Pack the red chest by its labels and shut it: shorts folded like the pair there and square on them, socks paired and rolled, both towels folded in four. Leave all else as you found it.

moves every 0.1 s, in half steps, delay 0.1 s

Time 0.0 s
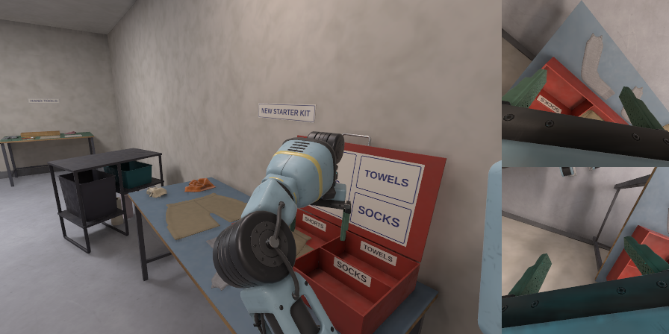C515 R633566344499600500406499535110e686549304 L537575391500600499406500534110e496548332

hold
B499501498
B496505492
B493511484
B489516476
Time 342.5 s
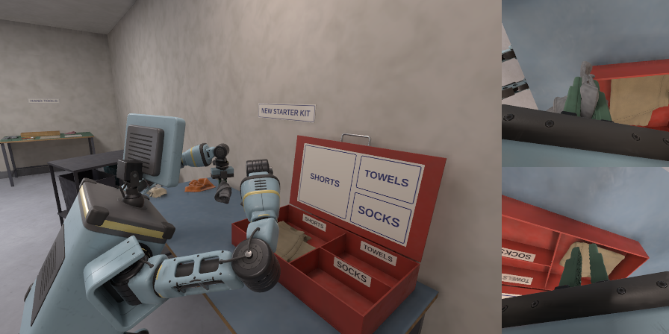C515 R509603454509597524405500532013e500587376 L462613558500600500595500532012e386578561

B502460500
B501459500
B501459500
B502460500
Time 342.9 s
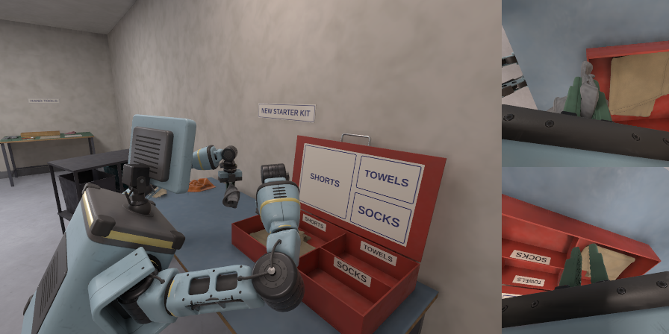C515 R520603441508597524405500532013e511587363 L473613544500600500595500532012e397578548

B502460500
B502460500
B502460501
B501460501
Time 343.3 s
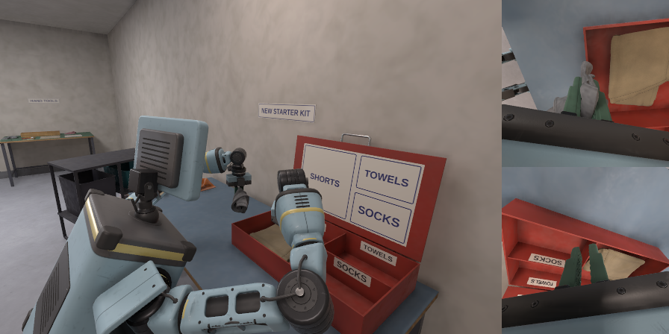C515 R531603427508597524405500532013e522587349 L484613531500600500595500532012e408578534

B501461500
B502461500
B502462500
B502462500
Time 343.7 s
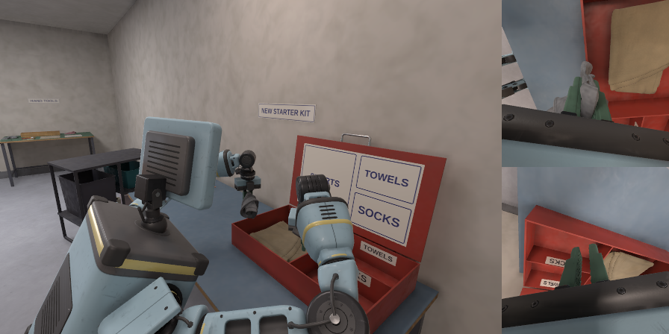C515 R542603413508597524405500532013e533587335 L495613517500600500595500532012e419578520

B501463500
B501463501
B502464501
B502465500
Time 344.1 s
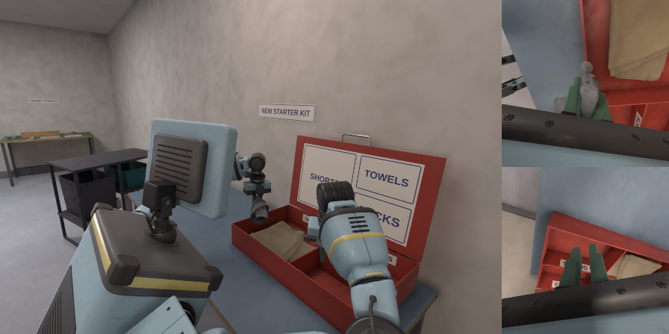C515 R552603400508597524405500532013e543587322 L505613504500600500595500532012e429578507

B501466500
B501467500
B501468500
B501469500
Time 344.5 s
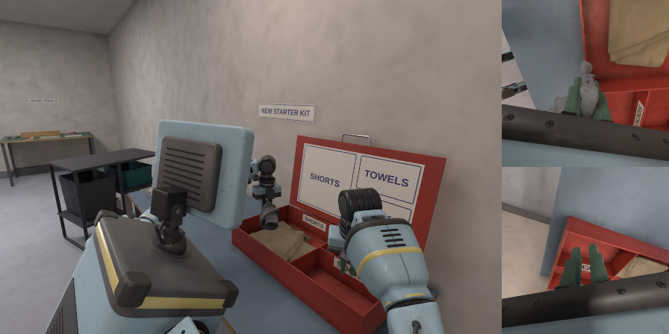C515 R561603389508597524405500532013e553587310 L514613492500600500595500532012e439578495

B502470500
B502471500
B501472500
B501474501
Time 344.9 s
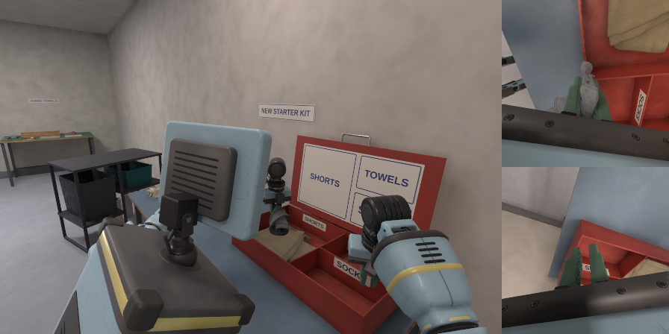C515 R569603380508597524405500532013e561587300 L522613483500600500595500532012e447578484

B501475501
B501476500
B501478500
B501480500
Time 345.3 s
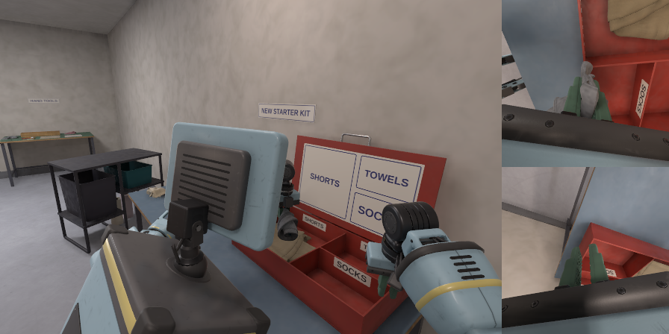C515 R576603370508597524405500532013e568587291 L529613474500600500595500533012e454578476

B500482500
B500483500
B501484500
B501486500
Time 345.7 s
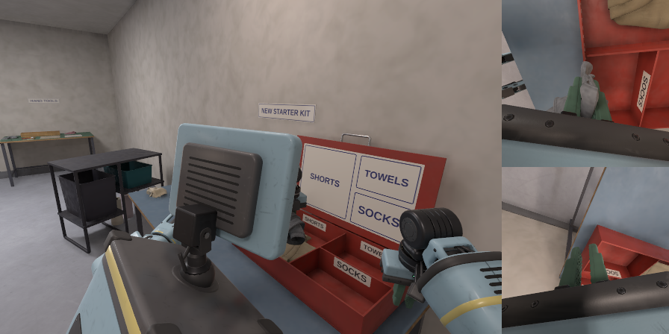C515 R581603364508597524405500532013e574587285 L534613467500600500595500533012e459578469

B501488500
B500490500
B500491500
B500493500
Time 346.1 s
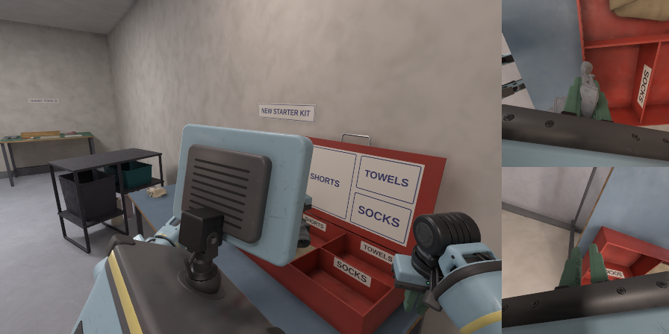C515 R584603360508597524405500532013e577587280 L537613464500600500595500533012e463578465

B500495500
B500497500
B500498500
hold
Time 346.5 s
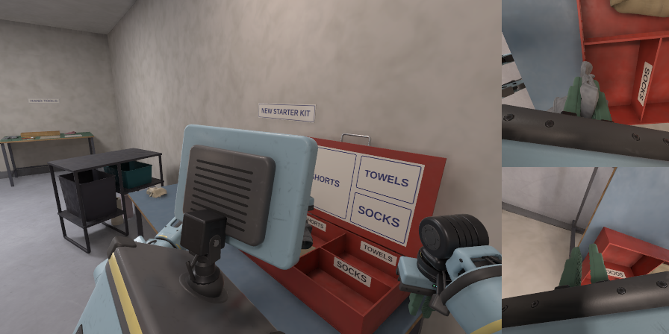C515 R586603358508597524405500532013e579587278 L539613462500600500595500533012e464578463

hold
hold
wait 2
L504502498
L524512498501494499500
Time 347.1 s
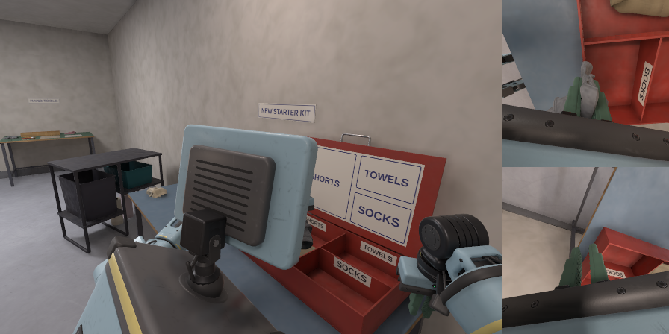C515 R586603358508597524405500532013e579587278 L539613461500600500595500533012e464578463

L544522497501488496500
L552526494503486494500
L554526495503486494500
L554526495503488494500
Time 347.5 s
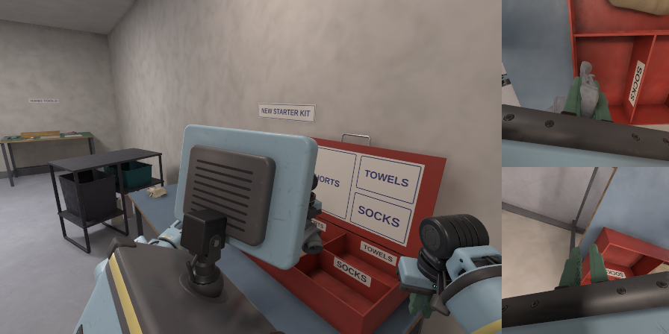C515 R586603358508597524405500532013e579587278 L548617461503600501591497540012e470580460

L554526495503486494500
L554526495503486494500
L552526494504486496500
L554526495505486494500
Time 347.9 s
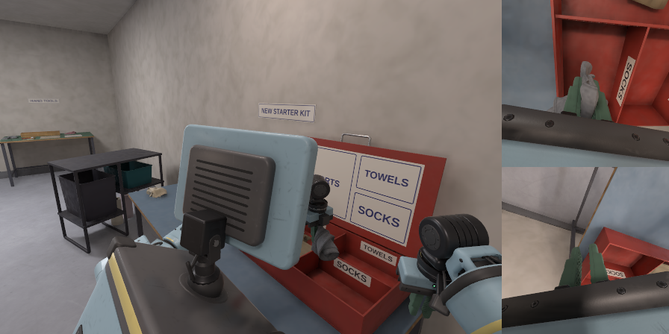C515 R586603358508597524405500532013e579587278 L560623460506600503587493549012e480584453

L551530495503486494500
L537544493503490494500e522518482
L521560489503494494500e506520505
L514564491503494494500
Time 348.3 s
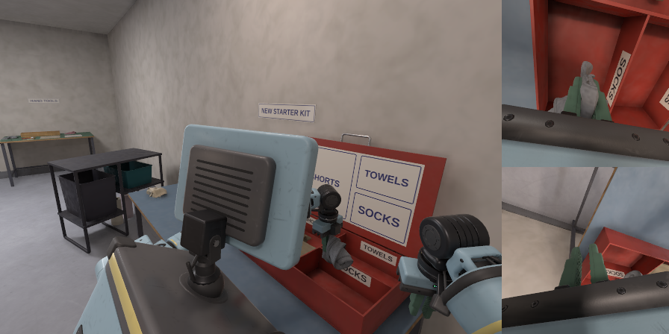C515 R586603358508597524405500532013e579587278 L569632458509599507582489556012e488588446

L512566492
L508562494500498497500
L503558497
L500556500
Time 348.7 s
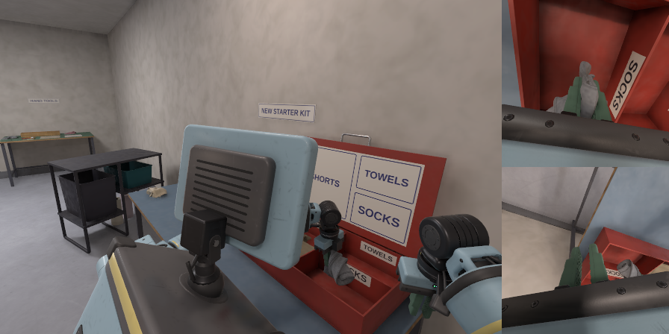C515 R586603358508597524405500532013e579587278 L571646457511599508580486558012e488594449

L500556500
L500556500e502520504
L501552501501498499500
L506538503503498497500
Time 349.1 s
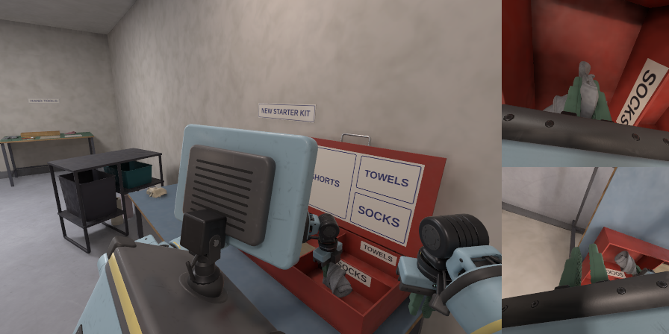C515 R586603358508597524405500532013e579587278 L571659457511599508580486558012e488600450

L510526507503500494500
L513518509504500493500
L512518511504498493500
L512518508505498494500
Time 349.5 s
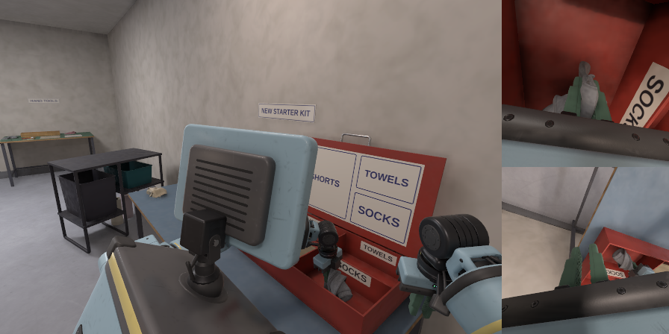C515 R586603358508597524405500532013e579587278 L573665458515598510580482558012e488604451

L513518509505500494500
L513520509504500493500
L512522508505500491500
L512522508505500491500
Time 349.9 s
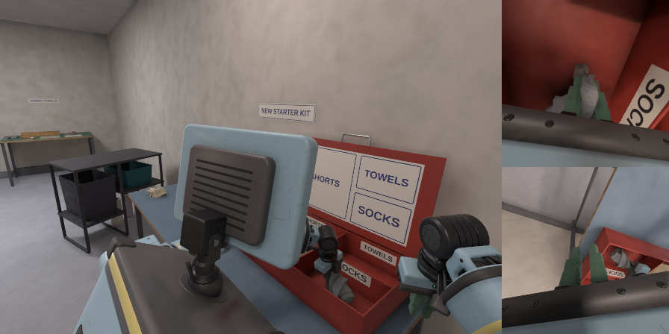C515 R586603358508597524405500532013e579587278 L576668460519597513579477557012e489606450

L513520509504500493500
L513522509505498494500
L513522507505498494500
L507512504
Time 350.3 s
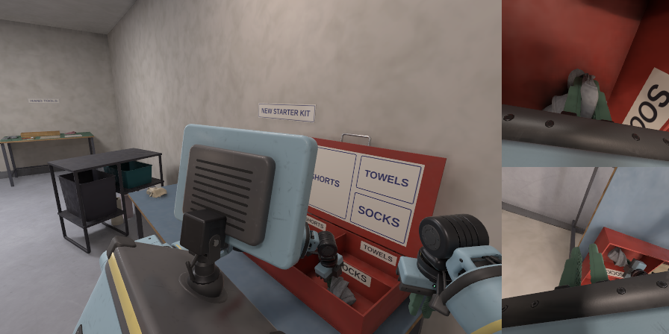C515 R586603358508597524405500532013e579587278 L579674462524595518577470556012e489609450

hold
hold
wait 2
L500500500500500500510
L500498500500500500516
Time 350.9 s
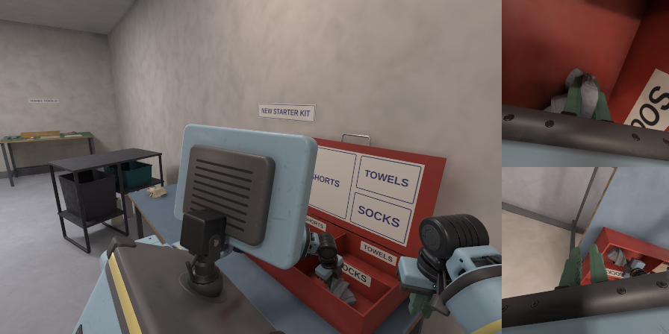C515 R586603358508597524405500532013e579587278 L579675462525595518577469556012e489610450

hold
L500496500500500500514
L499496499
L499498499500500500514
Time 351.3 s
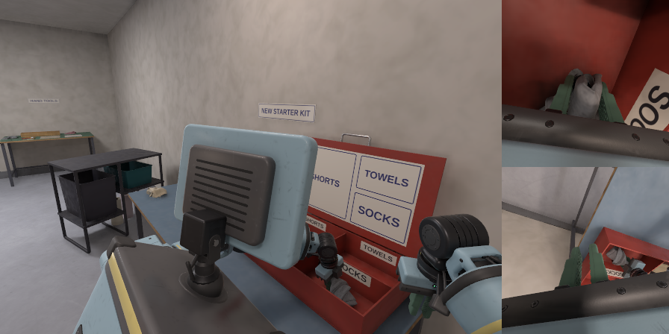C515 R586603358508597524405500532013e579587278 L579674462525595518577469556041e489610450

L499498499
L499496501500500500503
L492488509499500501500
L484480515497500503504
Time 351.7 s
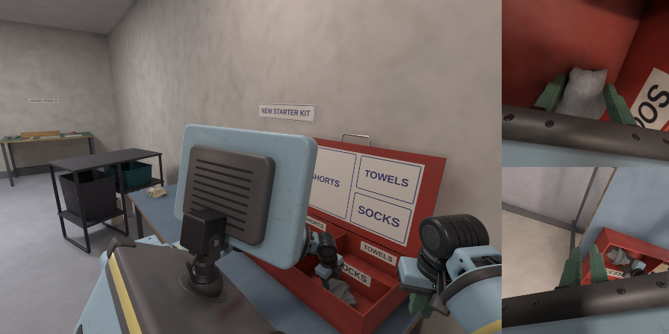C515 R586603358508597524405500532013e579587278 L579674462525595518577469556058e489609450

L481476518497500503500
L482474516497500503500e488480513
L482460508496500504500e491472510
L482444499496500507500e493466505
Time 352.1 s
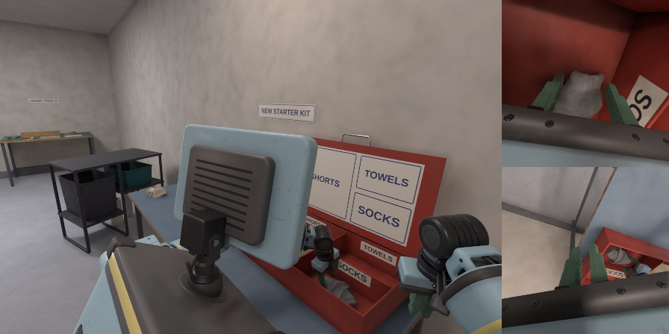C515 R586603358508597524405500532013e579587278 L575669466523596516578472557062e486606453

L481436494495500509500
L481436494495500509500
L483438495493500507500
L480436495495500506503
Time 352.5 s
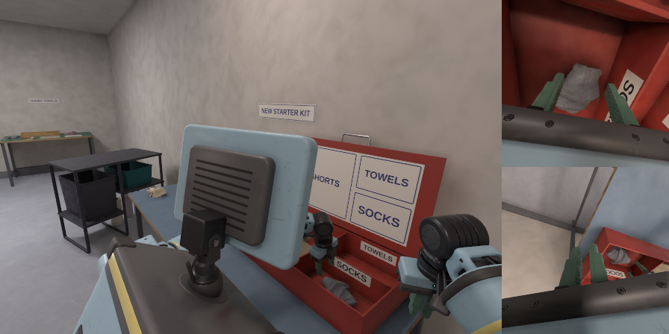C515 R586603358508597524405500532013e579587278 L571656465517598513579478557062e484599454

L469432496496492504500
L457430496496482502500e465454520
L453428498496478499500e457452523
L452428499497478497503e456454522
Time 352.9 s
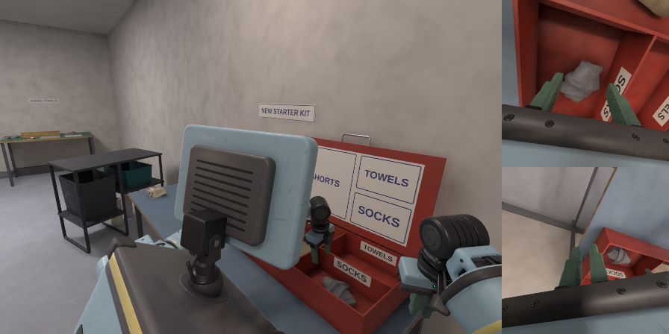C515 R586603358508597524405500532013e579587278 L565641464514598510575483563065e480591457

L453428498497478497500
L453426498496476499500
L453428498496478499500
L456434498496480499500
